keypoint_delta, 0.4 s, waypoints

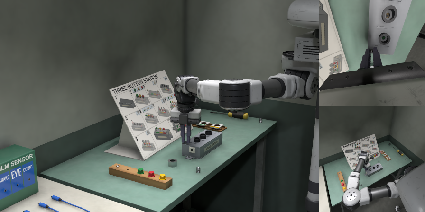R 95 610 1635, 1 100 -1, 96 -1 -29, 9. Camera 675, 0 28 96, 100 1 0

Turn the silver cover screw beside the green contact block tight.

R500500500523500511478500489
